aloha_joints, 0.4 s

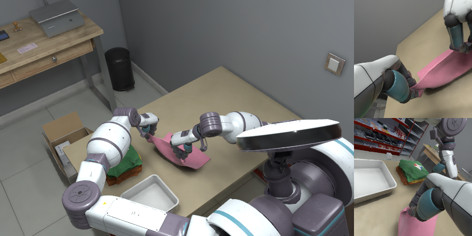R joints 68 36 -46 129 40 -86 33, 612 -28 140, 5 3 -100, 85 53 6, 0, tips 20 47 153, 25 65 155, 5 62 154. L joints 114 34 -94 88 100 -47 -34, 810 5 144, 15 1 -99, -19 98 -1, 0, tips 22 -46 154, 30 -64 155, 6 -61 154. Torso joints 437. Base. Camera -141 536 1307, 57 -42 -70, -63 -77 -5
[1.992, 0.600, -1.645, 1.531, 1.746, -0.816, -0.588, 0.00, 0.022, -0.046, 0.154, 0.030, -0.064, 0.155, 0.006, -0.061, 0.154, 1.186, 0.632, -0.796, 2.257, 0.693, -1.504, 0.575, 0.00, 0.020, 0.047, 0.153, 0.025, 0.065, 0.155, 0.005, 0.062, 0.154, 0.437, 0.000, 0.000, 0.000]

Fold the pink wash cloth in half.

[1.994, 0.579, -1.651, 1.524, 1.730, -0.818, -0.569, 0.00, 0.024, -0.067, 0.146, 0.029, -0.049, 0.150, 0.006, -0.056, 0.152, 1.181, 0.649, -0.791, 2.260, 0.706, -1.496, 0.559, 0.00, 0.024, 0.075, 0.142, 0.029, 0.043, 0.146, 0.006, 0.054, 0.150, 0.437, 0.000, 0.000, 0.000]
